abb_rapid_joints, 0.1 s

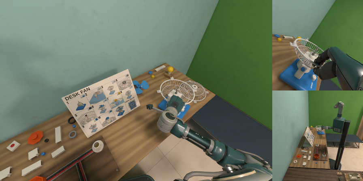R joints 1 47 -33 125 -30 -91 90, 465 -308 166, 41 -33 -85, 58 -62 53, 1, tips 14 38 124, 25 53 126, 6 55 125, -10 43 56, -22 42 51. Torso joints 808. Base. Camera 128 -19 726, 65 -12 -75, -19 -98 0
MoveAbsJ [0.8,47.5,-32.6,124.7,-30.0,-90.5,89.8], vmax, fine, tool0;
g_MoveTo 0.6;
Set_thumb [14.3,38.2,123.6];
Set_index [24.5,52.6,125.7];
Set_middle [5.6,55.2,125.1];
Set_ring [-10.0,43.3,55.5];
Set_little [-21.9,41.5,50.7];
Set_torso [807.5];
Set_base [0.0,0.0,0.0];

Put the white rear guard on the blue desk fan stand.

MoveAbsJ [0.8,47.4,-32.7,124.6,-30.1,-90.5,89.8], vmax, fine, tool0;
g_MoveTo 4.0;
Set_thumb [15.3,36.2,122.6];
Set_index [24.6,53.8,124.8];
Set_middle [5.6,57.2,124.1];
Set_ring [-10.2,43.6,55.3];
Set_little [-21.2,40.7,51.3];
Set_base [0.0,0.1,0.0];
